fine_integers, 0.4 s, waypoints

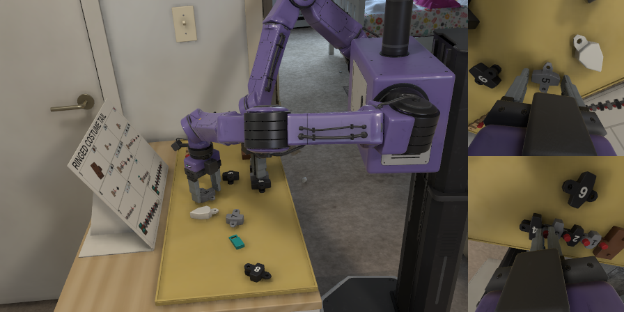R 397 -36 832, 0 0 -100, 54 -84 0, 12. L 548 40 814, 0 0 -100, 64 77 0, 67. Base. Camera 328 1081 1500, 11 -87 -48, -99 -8 -8
39715,-3623,83182,30128,8819,-4,1180,54780,3957,81439,-10723,-29508,-47,6684,0,0,0

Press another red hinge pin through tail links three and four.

39742,-3642,82454,30141,8753,24,0,54870,3996,81328,-10729,-29502,-42,6684,0,1,4
